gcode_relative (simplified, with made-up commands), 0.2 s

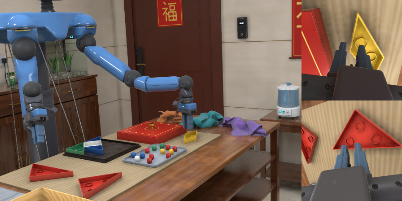R 419 -457 968, 39 -28 -88, -92 -3 -39, 13. L 703 253 886, 0 0 -100, 95 -32 0, 22. Base. Camera 1698 -1468 1386, -57 80 -18, 82 57 -6

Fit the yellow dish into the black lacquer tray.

T2 G91 G1 X0.2 Y0.0 Z-6.9
